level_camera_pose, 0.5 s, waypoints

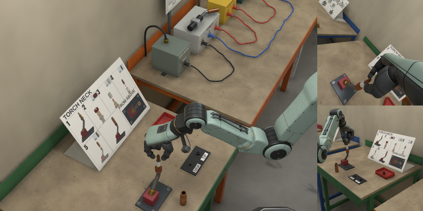R -23 1200 873, 0 100 1, -98 0 22, 9, tips 19 36 148, 21 76 150, 8 53 82, -14 48 74. Camera 1434, -1 73 68, 100 2 0
R494800468500600501402500522009t500500500i500500500m500500500r500500500

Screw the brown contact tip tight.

R494800468500600500416500445007t500501500i500499500m500499507r500500505
